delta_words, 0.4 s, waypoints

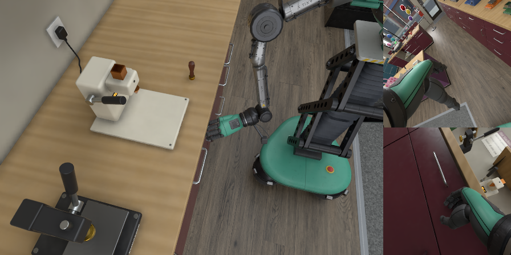R 69 884 475, -64 75 16, -69 -46 -56, 29, tips 15 25 124, 21 69 125, 4 69 125, -13 70 122, -28 72 109. L 543 290 93, 0 100 0, 25 0 97, 96, tips 15 12 123, 21 -106 124, 4 -106 125, -13 -107 122, -28 -104 102. Camera 937, -1 87 50, 100 2 0

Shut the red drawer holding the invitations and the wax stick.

R left 5 away 2t500500500m500500500r500500500l500499500 L right 1
